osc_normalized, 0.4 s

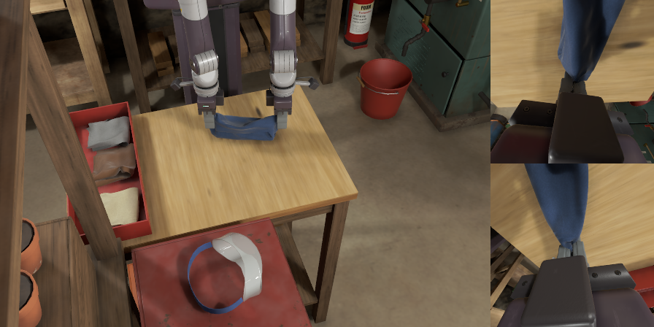R 445 -94 849, -1 0 -100, 97 -24 0, 8. L 501 111 848, 1 1 -100, -97 24 -1, 6. Base. Camera 1555 -219 1874, -66 14 -74, 23 97 -3

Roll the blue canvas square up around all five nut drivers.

[-0.001, 0.001, 0.017, 0.000, 0.000, 0.000, 0.82, 0.001, -0.003, 0.022, 0.000, 0.000, 0.000, 0.87, 0.000, 0.000, 0.000]
